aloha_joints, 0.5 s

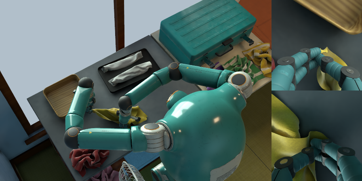R joints 88 -7 -82 70 74 -79 -36, 298 215 795, -2 3 -100, -66 75 3, 0, tips 0 -1 143, 12 -2 144, -12 -2 144. L joints 63 75 -59 103 -96 83 -19, 446 345 875, -1 3 -100, 49 -87 -3, 0, tips 0 5 146, 12 -1 146, -12 -3 148. Torso joints 476. Base. Camera -393 620 2466, 43 -29 -85, -53 -85 2
[1.105, 1.317, -1.034, 1.791, -1.679, 1.450, -0.339, 0.00, 0.000, 0.005, 0.146, 0.012, -0.001, 0.146, -0.012, -0.003, 0.148, 1.529, -0.127, -1.435, 1.219, 1.299, -1.385, -0.629, 0.00, 0.000, -0.001, 0.143, 0.012, -0.002, 0.144, -0.012, -0.002, 0.144, 0.476, 0.000, 0.000, 0.000]

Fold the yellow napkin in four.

[1.106, 1.317, -1.034, 1.790, -1.679, 1.450, -0.341, 0.00, 0.000, -0.022, 0.129, 0.012, 0.018, 0.135, -0.012, 0.019, 0.135, 1.559, -0.095, -1.398, 1.278, 1.317, -1.426, -0.598, 0.00, 0.000, 0.019, 0.130, 0.012, -0.018, 0.135, -0.012, -0.017, 0.135, 0.475, 0.000, 0.000, 0.000]
